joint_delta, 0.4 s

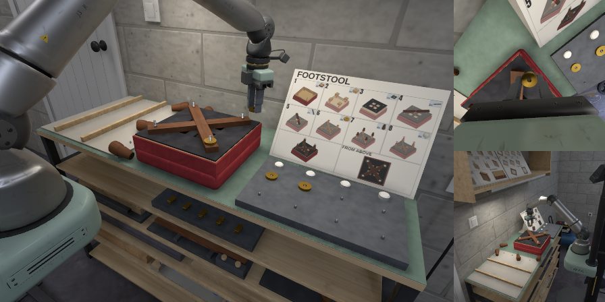R joints 7 44 -20 76 16 62 6, 624 -204 169, 0 0 -100, -57 -82 0, 32. Torso joints 511. Base. Camera -92 -505 457, 75 42 -51, 49 -87 2

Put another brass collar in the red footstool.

R470498502485496517536490
